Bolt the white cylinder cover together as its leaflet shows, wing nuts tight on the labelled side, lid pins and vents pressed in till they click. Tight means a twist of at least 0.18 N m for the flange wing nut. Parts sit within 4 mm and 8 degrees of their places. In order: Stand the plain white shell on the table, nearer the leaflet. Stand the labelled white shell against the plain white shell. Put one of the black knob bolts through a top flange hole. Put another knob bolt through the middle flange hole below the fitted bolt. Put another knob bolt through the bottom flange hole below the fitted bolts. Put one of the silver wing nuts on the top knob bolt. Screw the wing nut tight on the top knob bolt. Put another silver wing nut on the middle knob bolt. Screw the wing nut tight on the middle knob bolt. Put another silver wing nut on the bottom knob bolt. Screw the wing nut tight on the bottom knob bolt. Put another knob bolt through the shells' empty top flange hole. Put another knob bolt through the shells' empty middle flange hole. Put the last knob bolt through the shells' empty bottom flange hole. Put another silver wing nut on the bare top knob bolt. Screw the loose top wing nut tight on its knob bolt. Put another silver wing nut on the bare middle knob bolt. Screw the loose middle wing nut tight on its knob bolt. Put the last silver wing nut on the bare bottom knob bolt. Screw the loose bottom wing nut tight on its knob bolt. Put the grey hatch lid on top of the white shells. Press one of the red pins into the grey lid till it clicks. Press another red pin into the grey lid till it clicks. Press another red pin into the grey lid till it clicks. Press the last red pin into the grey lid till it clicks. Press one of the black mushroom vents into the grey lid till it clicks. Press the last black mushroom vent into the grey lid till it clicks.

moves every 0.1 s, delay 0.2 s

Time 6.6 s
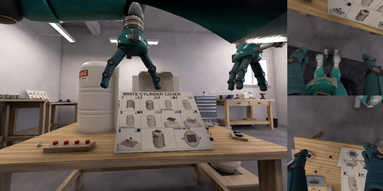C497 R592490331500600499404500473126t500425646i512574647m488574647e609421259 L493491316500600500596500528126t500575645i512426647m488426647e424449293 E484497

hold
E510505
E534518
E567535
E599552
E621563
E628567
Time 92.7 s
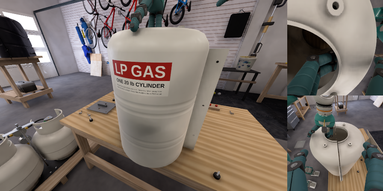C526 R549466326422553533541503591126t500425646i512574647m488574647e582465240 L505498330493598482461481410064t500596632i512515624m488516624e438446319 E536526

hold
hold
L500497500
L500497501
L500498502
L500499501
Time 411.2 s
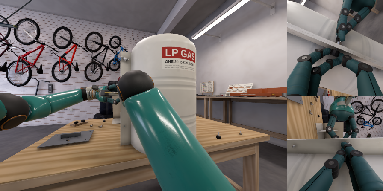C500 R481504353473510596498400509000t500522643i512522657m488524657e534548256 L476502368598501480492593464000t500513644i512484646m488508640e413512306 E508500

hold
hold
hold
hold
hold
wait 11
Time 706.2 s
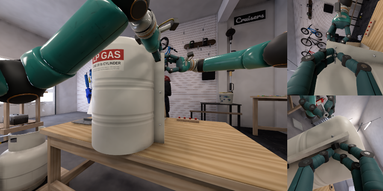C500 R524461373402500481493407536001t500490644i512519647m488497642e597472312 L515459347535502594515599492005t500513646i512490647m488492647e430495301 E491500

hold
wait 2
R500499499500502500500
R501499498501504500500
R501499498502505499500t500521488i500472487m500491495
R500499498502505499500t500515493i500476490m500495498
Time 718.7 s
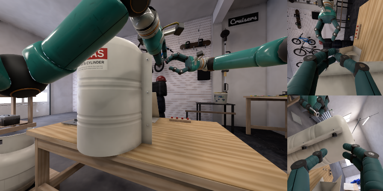C500 R536460375401502489495406534036t500473645i512526646m488525646e603471308 L519467344540517590491599485000t500508645i512495646m488495647e429492302 E491500

L503534500500520528500e479483497
L504534500500519527500e486482498
L504533500500519528500e493480500
L504533499500519528500e498480501
L503534499500519528500
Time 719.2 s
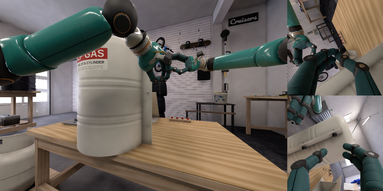C500 R536461375401502489495406534036t500473645i512526646m488525646e603471308 L521487343555542572440580498000t500508645i512495646m488495647e417484300 E491500

L504533499500519528500
L505534499500520528500
L505534500500519528500
L505534500500519528500
L505534499500519528500
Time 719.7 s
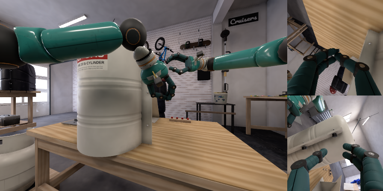C500 R536461375401502489495406534036t500473645i512526646m488525646e603471308 L522506342547571552412539527000t500508645i512495646m488495647e421474302 E491500

L505535499500519528500
L506535499501519527500
L506535498501519527500
L505535498500519528500
L505535499500519528500
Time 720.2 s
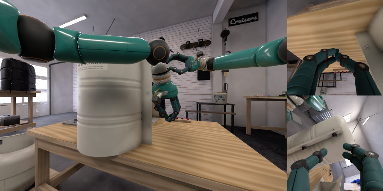C500 R536461375401502489495406534036t500473645i512526646m488525646e603471308 L525526342521590539419493559000t500508645i512495646m488495647e439471304 E491500

L505534499501517524500
L505532498501514521500
L503529498501510515500
L502526499500506509500e520511495
L500522500500503505500
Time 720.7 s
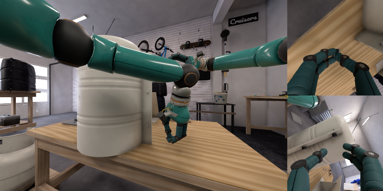C500 R536461375401502489495406534036t500473645i512526646m488525646e603471308 L526545341489592538455462580000t500508645i512495646m488495647e462475302 E491500

L501516500
L500511500
L500508500
L500505500
hold
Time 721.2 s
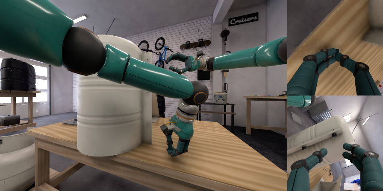C500 R536460375401502489495406534036t500473645i512526646m488525646e603471308 L527555341483591539463458583000t500508645i512495646m488495647e467480300 E491500

L500501500
hold
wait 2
L500501500
hold
L500502500
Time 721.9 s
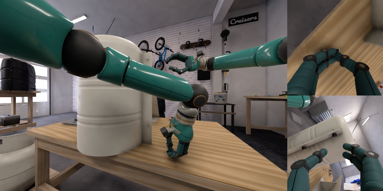C500 R536460375401502489495406534036t500473645i512526646m488525646e603471308 L527557341483591539463458583000t500508645i512495646m488495647e467481300 E491500

L500502500
hold
hold
Lt500499499m500503498
L500501500t500501500i500499500m500499500
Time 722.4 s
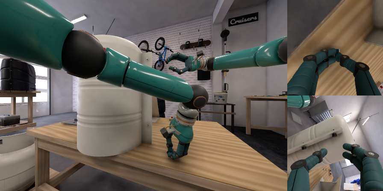C500 R536460375401502489495406534036t500473645i512526646m488525646e603471308 L527557341483591539463458583000t500508645i512495646m488495647e468481300 E491500

Lt500502500i500498500m500498500
Lt500503500i500497500m500497500
Lt500504500i500496500m500496500
Lt500509500i500491500m500489500
Lt500513501i500489501m500488500
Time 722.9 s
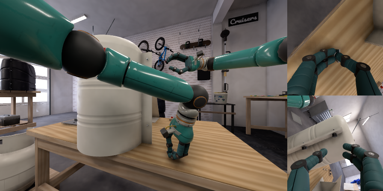C500 R536460375401502489495406534036t500473645i512526646m488525646e603471308 L527557340483591539463458583000t500510644i512493646m488493646e468481300 E491500

Lt500510501
Lt500503500i500492501m500491501
Lt500499500i500492501m500492501
Lt500498500i500492502m500492502
L501501499i500492502
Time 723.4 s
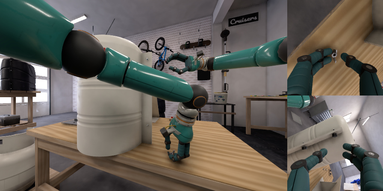C500 R536460375401502489495406534036t500473645i512526646m488525646e603471308 L527557341483591539463458583020t500521645i512484645m488484645e468481300 E491500

L501501499m500493502
L501500499i500493502m500493502
L500500499i500493502
L500500499i500494502m500494502
L500499499m500495502
L500497499i500495502m500496502
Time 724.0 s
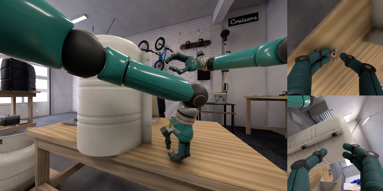C500 R536460375401502489495406534036t500473645i512526646m488525646e603471308 L527556341483591539463458583023t500520645i512481646m488480646e467481300 E491500

L500495500
L500492500499500499500i500499501m500500501
L500491500496500498500i500504499m500504499
L500492501491500496500
L499494502488500495500i500504498m500504498
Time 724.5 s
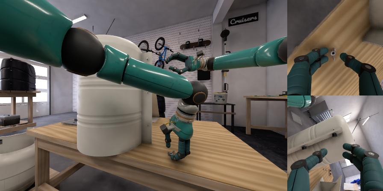C500 R536460375401502489495406534036t500473645i512526646m488525646e603471308 L527554341483591538463459583027t500520645i512476648m488476648e467479300 E491500

L498496503486500494500i500502499m500502499
L499497502485501493500
L499497502485501493500
L499497502487500494500
L499499502490500495500
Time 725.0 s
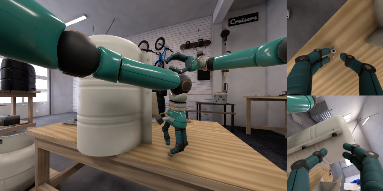C500 R536460375401502489495406534036t500473645i512526646m488525646e603471308 L526551341493598516460483590023t500520645i512480646m488481647e463481301 E491500

L499500501494500497500
hold
hold
L500504501
L500508502500499501500
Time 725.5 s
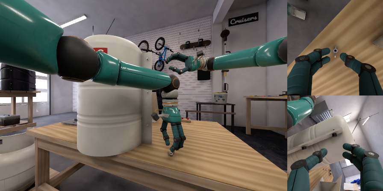C500 R536460375401502489495406534036t500473645i512526646m488525646e603471308 L526551341501600500459500591023t500520645i512480646m488481647e463483301 E491500

L500514502
L501517501e505506497
L500515501
L500510501
L500506500
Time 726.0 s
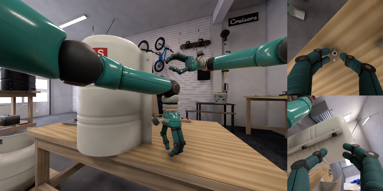C500 R536460375401502489495406534036t500473645i512526646m488525646e603471308 L526556342500600500459500591023t500520645i512480646m488481647e465486300 E491500

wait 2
Lt500496500i500503500m500504500
Li500504500m500505500
Lt500496500
Lt500495500i500504500m500505500
Li500504500m500505500
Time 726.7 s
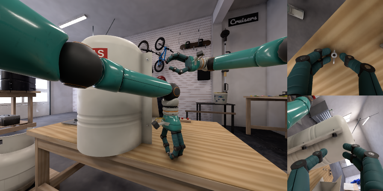C500 R536460375401502489495406534036t500473645i512526646m488525646e603471308 L526558342500600500459500591019t500518645i512482646m488483646e466487300 E491500

Lt500495500i500504500m500505500
Lt500495500i500504500m500505500
Lt500495500i500504500m500505500
Lt500495500i500504500m500505500
Lt500499499i500499500m500503499
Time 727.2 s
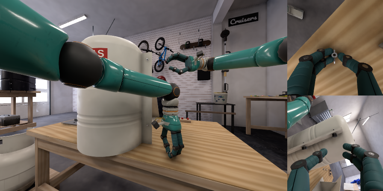C500 R536460375401502489495406534036t500473645i512526646m488525646e603471308 L526558342500600501459499591009t500514646i512488646m488490647e466487300 E491500

Lt500495498i500502499
Lt500493497i500504498m500503498
hold
hold
hold
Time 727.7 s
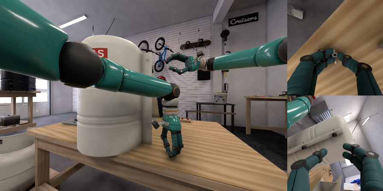C500 R536460375401502489495406534036t500473645i512526646m488525646e603471308 L526558342500600501459499591006t500514646i512489646m488492647e466487300 E491500

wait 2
L500501498
L500497498
L500489499
L500482500t500496499i500502499m500502499
L500482500
L500486500i500503499
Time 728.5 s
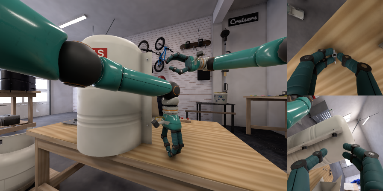C500 R536460375401502489495406534036t500473645i512526646m488525646e603471308 L526556342500600500459500591005t500513645i512489646m488492646e465486300 E491500

L500491500
hold
hold
hold
hold
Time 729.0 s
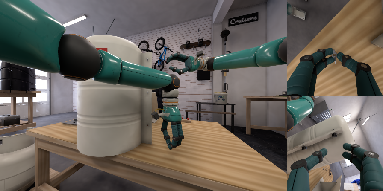C500 R536460375401502489495406534036t500473645i512526646m488525646e603471308 L526550342500600500459500591005t500513646i512488646m488492646e464482301 E491500

hold
L500501500
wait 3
R492500499500499500500t500498500i500502500m500503500 L501495499500497497500
R483499498499498500500 L503489496500494494500
R471499496499497501500 L504480493500490490500
R464499495499496501500 L505471490500487486500e467489507
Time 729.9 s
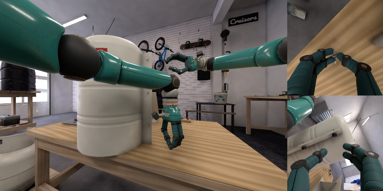C500 R535460374401502488494406534036t500473645i512526646m488526646e603471308 L526549341501600500457501590005t500513646i512488646m488492646e463482301 E491500

R468499496499496501500 L505463489500483482500e458488506
R478499497 L505459488499479479500e456491504
R490500498499499500500 L504458488499478478500i500504499m500503499
R498499499 L502457489500478477500t500495498m500504499
R500500500 L499459490500478477500i500505499
